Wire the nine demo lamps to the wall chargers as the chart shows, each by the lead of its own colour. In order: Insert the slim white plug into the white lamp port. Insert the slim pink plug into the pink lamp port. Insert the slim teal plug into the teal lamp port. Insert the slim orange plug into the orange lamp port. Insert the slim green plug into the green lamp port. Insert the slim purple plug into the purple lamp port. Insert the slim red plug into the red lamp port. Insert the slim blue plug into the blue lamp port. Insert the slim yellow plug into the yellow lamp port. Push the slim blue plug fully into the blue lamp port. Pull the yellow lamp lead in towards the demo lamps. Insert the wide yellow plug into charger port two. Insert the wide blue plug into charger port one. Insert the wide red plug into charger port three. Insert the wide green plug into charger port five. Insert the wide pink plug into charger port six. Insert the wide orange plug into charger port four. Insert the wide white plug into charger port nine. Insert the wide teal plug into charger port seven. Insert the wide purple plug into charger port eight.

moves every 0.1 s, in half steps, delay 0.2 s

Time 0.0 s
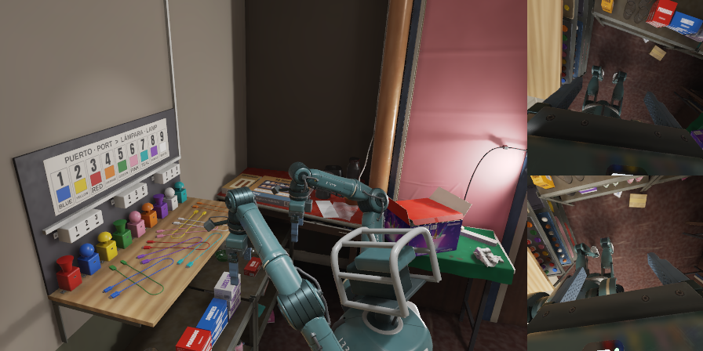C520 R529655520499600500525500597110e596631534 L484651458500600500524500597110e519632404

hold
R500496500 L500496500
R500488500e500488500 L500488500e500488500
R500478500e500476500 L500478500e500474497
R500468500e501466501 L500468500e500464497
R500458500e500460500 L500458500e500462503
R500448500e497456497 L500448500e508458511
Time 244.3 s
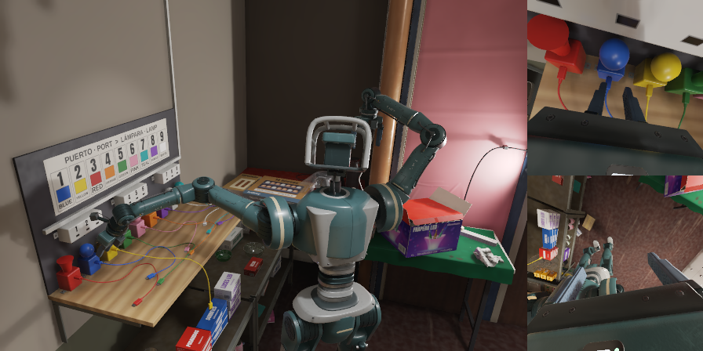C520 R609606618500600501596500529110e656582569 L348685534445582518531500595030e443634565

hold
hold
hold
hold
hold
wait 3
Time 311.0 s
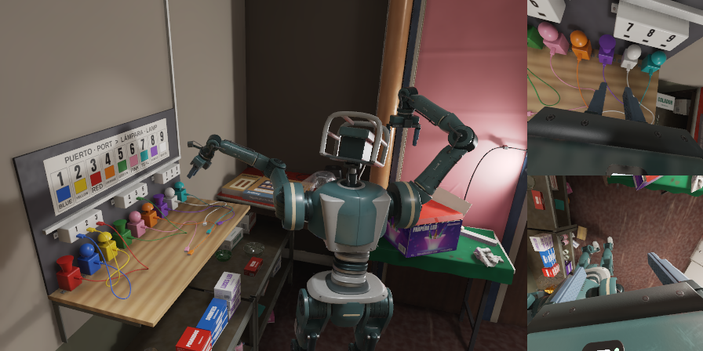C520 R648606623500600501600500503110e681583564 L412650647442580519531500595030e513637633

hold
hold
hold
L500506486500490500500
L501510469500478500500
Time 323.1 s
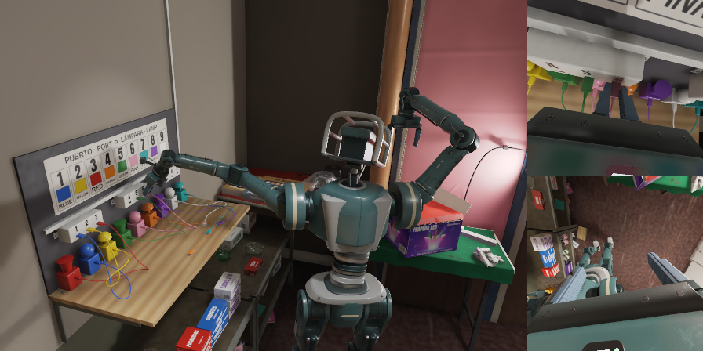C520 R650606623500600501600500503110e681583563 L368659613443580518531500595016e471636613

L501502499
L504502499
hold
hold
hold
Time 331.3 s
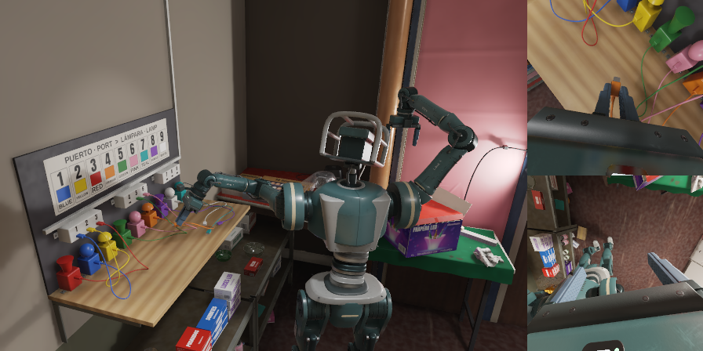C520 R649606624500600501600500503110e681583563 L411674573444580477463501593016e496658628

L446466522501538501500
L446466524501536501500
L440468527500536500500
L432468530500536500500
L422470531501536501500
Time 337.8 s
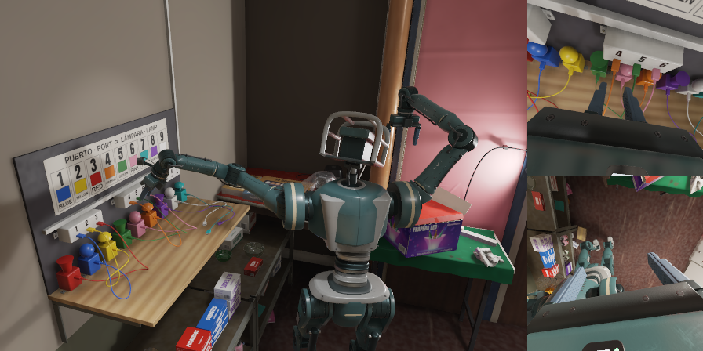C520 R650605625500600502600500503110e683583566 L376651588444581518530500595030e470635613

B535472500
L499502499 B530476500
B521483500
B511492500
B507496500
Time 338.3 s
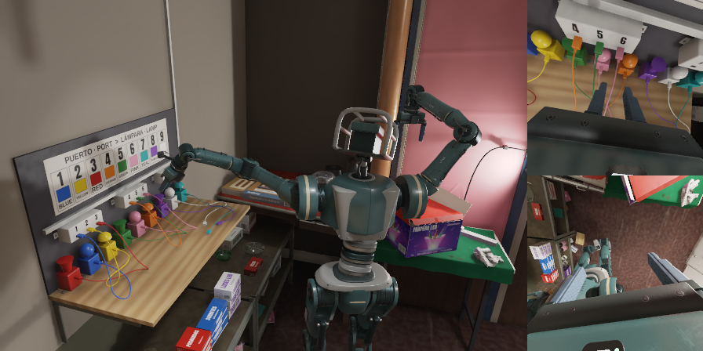C520 R665606645500600501600500503110e697583585 L391651608443580518530501595030e484635631

B516493500
B530485500
B543479500
B548476500
B547476500
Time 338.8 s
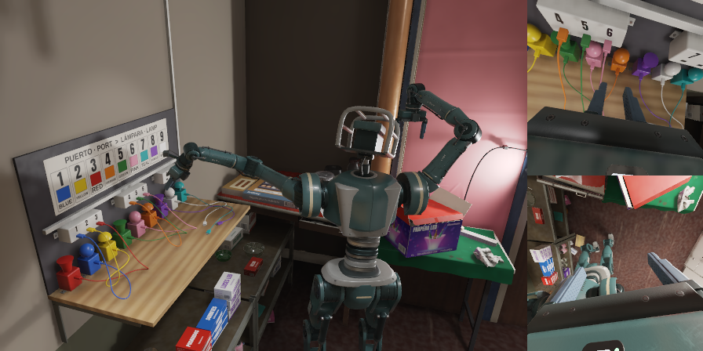C520 R669605653500600502600500503110e702583594 L395651615444581518530500595030e489635641

B540480500
B528486500
B514494500
B509498500
B518499500
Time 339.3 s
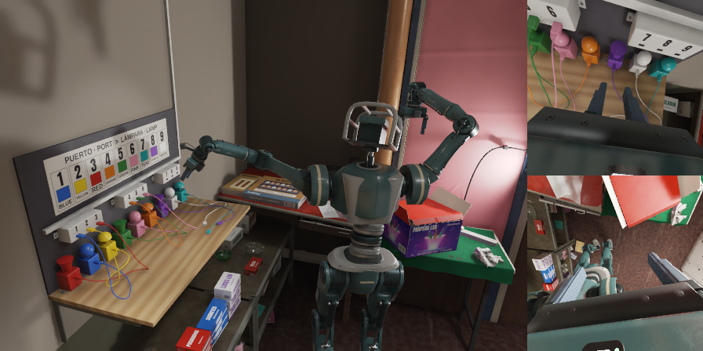C520 R680606678500600501600500503110e712583617 L407651641443580518530501595030e499635664

B534497500
B547496500
B554495500
B555494500
B548495500
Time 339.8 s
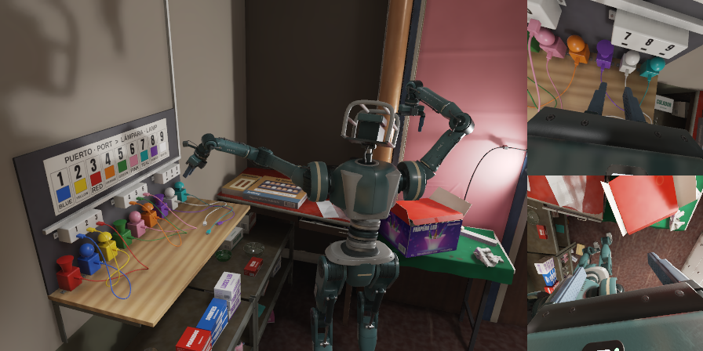C520 R681606691500600501600500503110e713583631 L407651653443580518530500595030e500635677

B536496500
B521498500
hold
hold
hold
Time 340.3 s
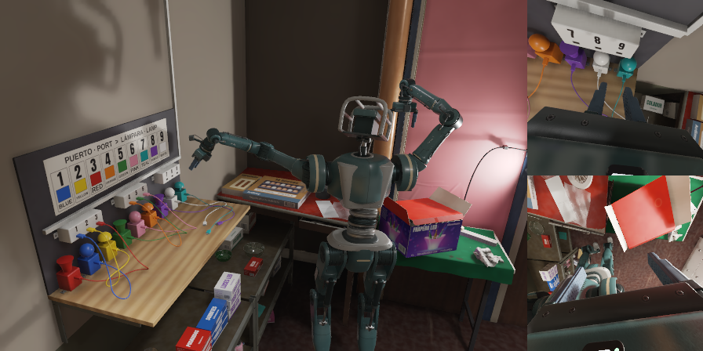C520 R683606715500600501600500503110e715583654 L409651677443581517530501595030e502635700

L500500500
hold
hold
hold
L503504492501490499500
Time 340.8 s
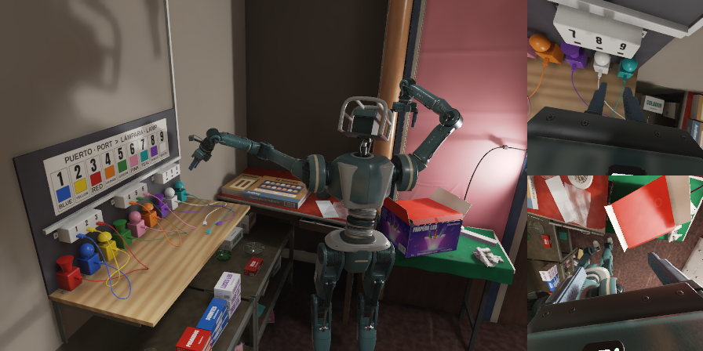C520 R683606713500600501600500503110e715583653 L409651676443580518530500595030e502635700

L506510483501480499500
L506514477501472499500
L508516473503466500500
L509516472503464500500
L510516471501466499500
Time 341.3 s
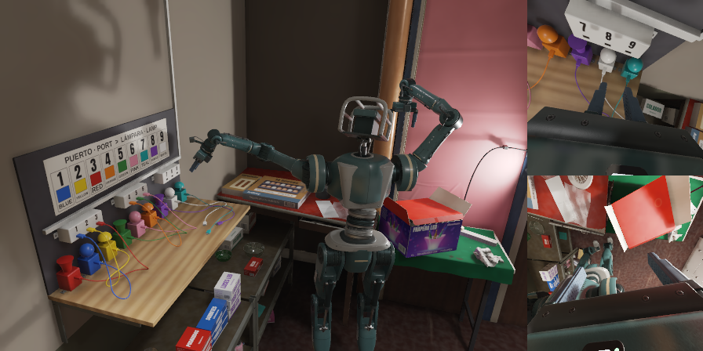C520 R683606713500600501600500503110e715583653 L410653673442581511518499598030e503637701

L509516472503466497500
L510516471504464499500
L510518471503464500500
L512518472503464500500
L510516473503464500500
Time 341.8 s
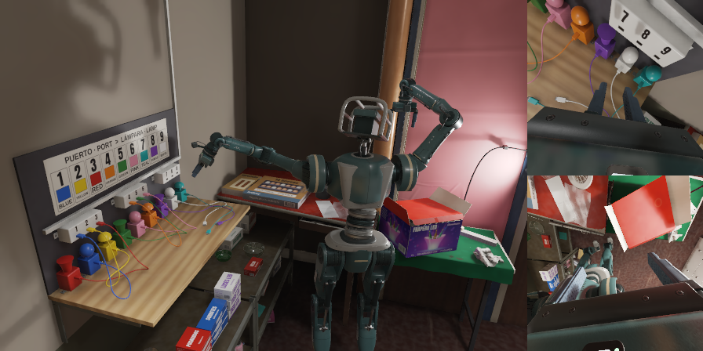C520 R682606713500600501600500503110e715583653 L412657665442581495485496599030e505642704

L510516473503466500500
L510516471503466500500
L512516472503464500500
L512516472501464501500
L512516472501466501500
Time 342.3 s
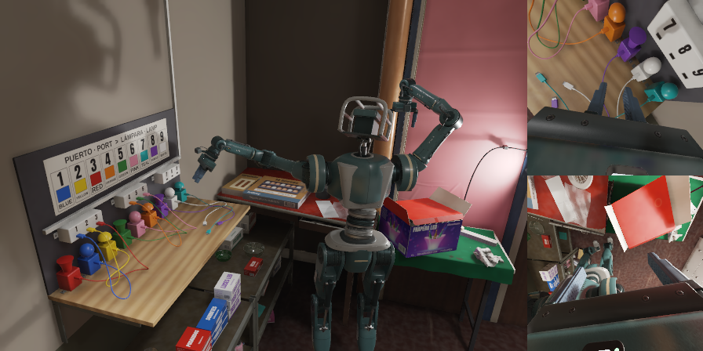C520 R683606713500600501600500503110e715583653 L415661658446581478454493588030e505647704

L512516472503466503500
L512516472503464503500
L512516472503464503500
L513516473503464500500
L515516472503464500500
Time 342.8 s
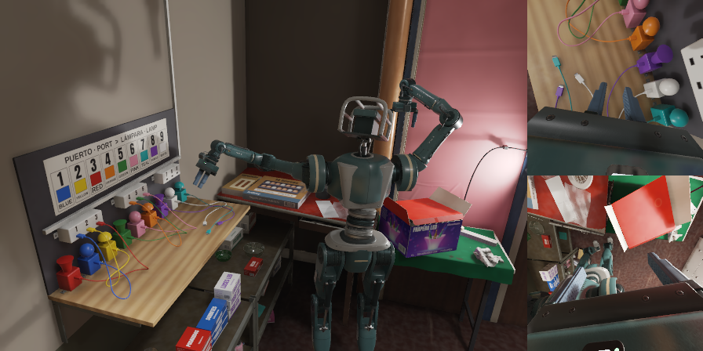C520 R683606713500600501600500503110e715583653 L419666650454581464427489568030e505652704

L513516473501466501500
L513516473501466504500
L513516473501464504500
L513516473500464503500e490504490
L513516473501466501500
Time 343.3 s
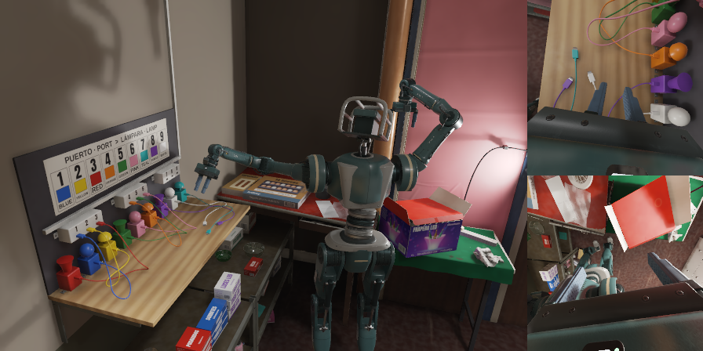C520 R682606713500600501600500503110e715583653 L422670643466581452410486540030e503656701

L515514475501466504500
L515516475500464503500
L515522475500464503500
L515532475500466503500
L512556480500474503500
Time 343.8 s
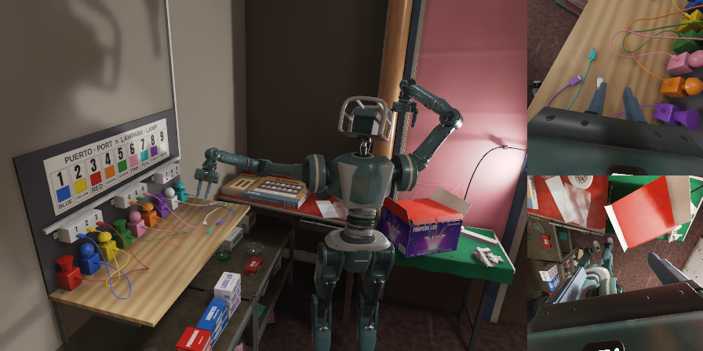C520 R683606713500600501600500503110e715583653 L426674636481581444402483508030e500658698

L507576487500482503500
L503570494
L501546499500498500500
L501522501
hold
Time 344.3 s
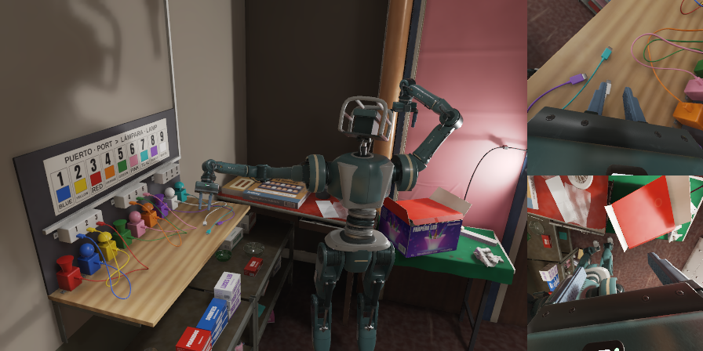C520 R682606713500600501600500503110e715583653 L429689631491580441403480487030e499665695

hold
L500500500
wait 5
L499510499500500492500
L500518497500502486500
L499524496499502484500
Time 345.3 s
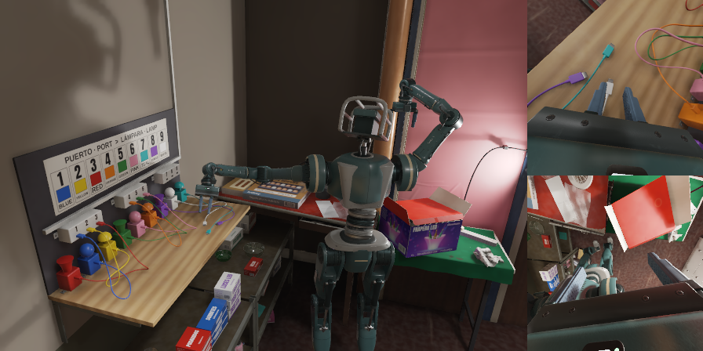C520 R682606713500600501600500503110e715583653 L429692631491580441403480487030e500666696

L500526497498502483500
L500526497499500482500
L500526494499500484500
L500530494499500490500
L500532497500502494500
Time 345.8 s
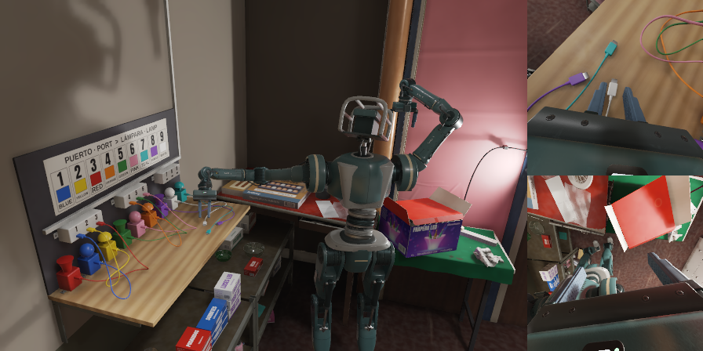C520 R683606713500600501600500503110e715583653 L429698631503580441401495489030e496667691

L501522499
L500508500500500500500
hold
L500500500500500500470
hold
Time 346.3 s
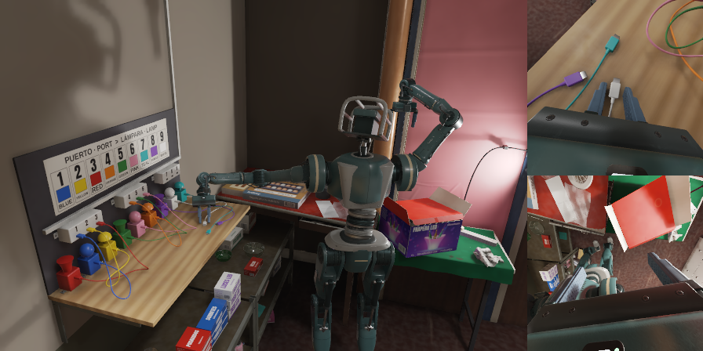C520 R682606713500600501600500503110e715583653 L429704630507580440401500489030e496669689

L500500500
hold
hold
hold
hold
